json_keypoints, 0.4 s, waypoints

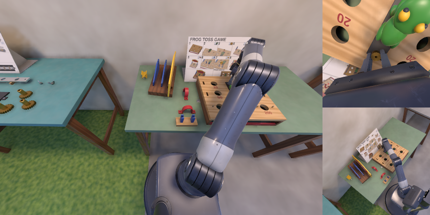R 586 -313 88, 1 0 -100, -71 70 -1, 26. Base. Head 0 53. Camera 16 152 561, 60 0 -80, 0 -100 0
{"arm": {"points": [585.0, -312.8, 208.3, 602.0, -329.4, 88.5, 569.4, -297.4, 88.1]}, "base": [0.0, 0.0, 0.000], "head": [0.000, 0.926]}

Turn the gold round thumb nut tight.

{"arm": {"points": [582.9, -313.3, 208.5, 604.6, -334.0, 88.5, 562.4, -291.8, 88.4]}}
